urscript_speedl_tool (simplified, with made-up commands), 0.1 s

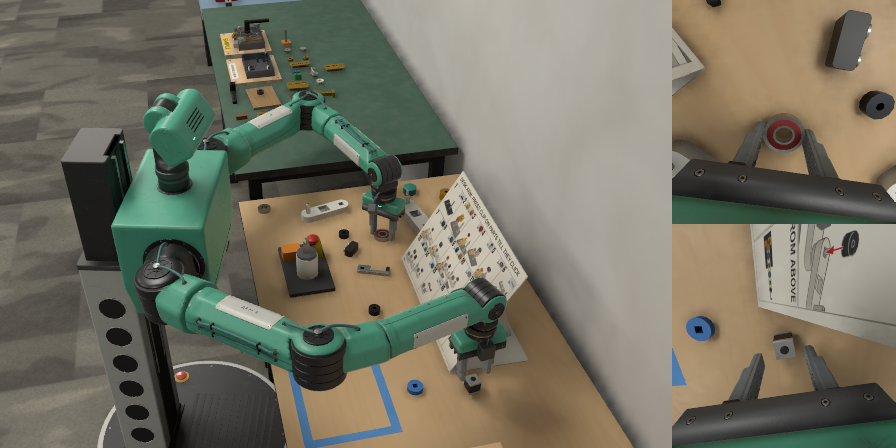R 292 1263 1155, 1 100 0, 94 -1 33, 51. L 121 1311 1717, 0 100 0, -84 0 54, 48. Base. Camera 1325, 0 60 80, 100 1 0

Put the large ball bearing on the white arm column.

right: speedl(in_tool([0.000, 0.000, 0.000, 0.00, 0.00, 0.00]), a=5)
right: rq_move(137)
left: speedl(in_tool([0.010, 0.001, -0.050, 0.00, 0.01, -0.04]), a=5)
left: rq_move(167)
set_base([0.000, 0.000, 0.00])
